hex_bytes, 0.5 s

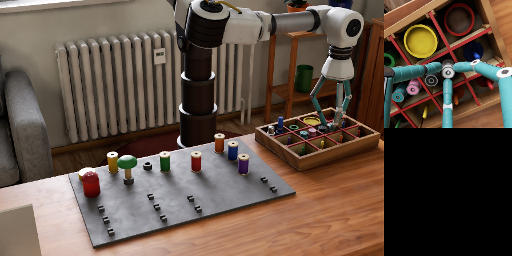R 397 640 1247, 0 100 0, 87 0 -50, 21, tips 0 -17 199, 14 8 199, -16 9 199. Base. Camera 1534, 0 46 89, 100 1 0

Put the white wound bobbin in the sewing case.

6CF7205E58008047C6C8F8007A180E8518217F37B9827802800800800
